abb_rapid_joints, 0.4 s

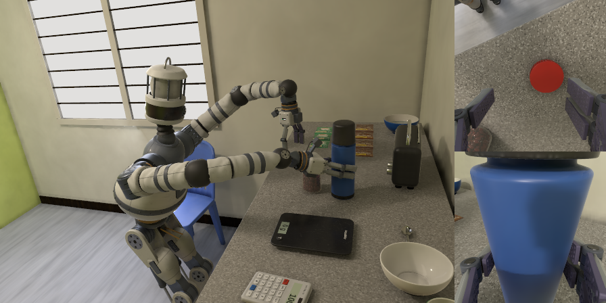R joints 128 14 70 61 71 18 43, 719 11 106, 82 48 -31, 51 -86 1, 72. L joints 149 27 62 63 -56 -96 8, 504 211 98, 4 -2 -100, 38 93 0, 90. Torso joints 392. Camera 786 -1147 655, -36 85 -38, 93 35 -10
T_ROB_R: MoveAbsJ [127.5,14.0,69.8,60.8,71.2,17.8,43.1], vmax, fine, tool0;
T_ROB_R: g_MoveTo 71.9;
T_ROB_L: MoveAbsJ [149.2,26.7,61.9,63.4,-56.1,-96.3,8.3], vmax, fine, tool0;
T_ROB_L: g_MoveTo 90.1;
Set_torso [392.1];

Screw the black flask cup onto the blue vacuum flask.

T_ROB_R: MoveAbsJ [127.5,14.1,69.9,61.2,70.4,17.8,43.8], vmax, fine, tool0;
T_ROB_R: g_MoveTo 100.1;
T_ROB_L: MoveAbsJ [149.3,26.8,61.9,63.8,-56.2,-96.1,8.3], vmax, fine, tool0;
